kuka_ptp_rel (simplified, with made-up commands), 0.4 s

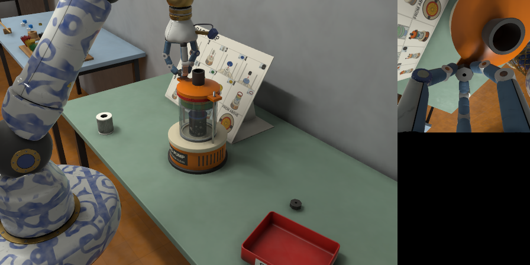R joints -5 31 36 79 -19 75 -151, 509 245 256, 1 0 -100, -98 -22 -1, 24, tips 0 -19 147, 19 9 147, -17 10 146. Torso joints 464. Base. Camera 85 -644 665, 40 75 -53, 88 -47 0

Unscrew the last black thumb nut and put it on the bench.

PTP_REL {A1 0.40, A2 -2.77, A3 0.26, A4 -4.44, A5 1.82, A6 6.55, A7 1.05}
GRIP(8.8)
